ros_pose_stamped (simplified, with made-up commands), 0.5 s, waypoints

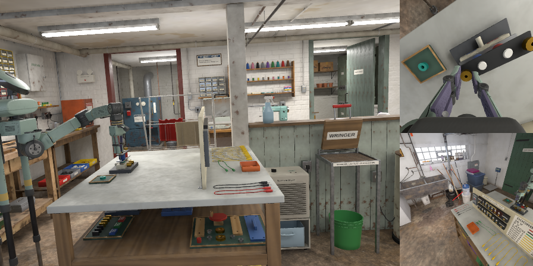R 750 -49 999, 0 0 -100, 55 84 0, 23. Base. Camera 1144 -1888 1316, 5 99 -13, 100 -6 -6
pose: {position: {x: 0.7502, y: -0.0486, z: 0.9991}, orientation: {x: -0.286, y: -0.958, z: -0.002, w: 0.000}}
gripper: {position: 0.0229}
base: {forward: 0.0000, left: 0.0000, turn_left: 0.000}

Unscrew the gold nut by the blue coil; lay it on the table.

pose: {position: {x: 0.7499, y: -0.0493, z: 0.9992}, orientation: {x: 0.246, y: -0.969, z: 0.001, w: 0.000}}
gripper: {position: 0.0184}
